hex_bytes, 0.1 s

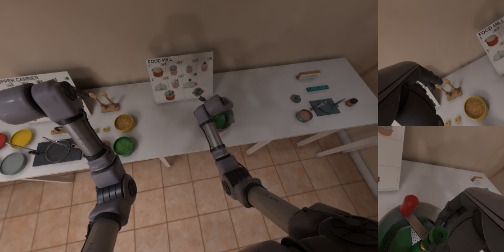R 169 736 420, -1 100 0, 69 1 73, 25, tips 14 27 124, 22 66 125, 5 67 124, -12 43 56, -28 39 51. L -374 468 273, 0 100 0, 35 0 -94, 96, tips 15 12 123, 26 -105 124, 5 -106 125, -16 -106 122, -40 -102 103. Base. Camera 930, 0 92 40, 100 0 0

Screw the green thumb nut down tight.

7FF8098028017FEA95E66800800800800800800800800800800800800800800800800800800800800800000800800800800800800800800800800800800800800800800800800
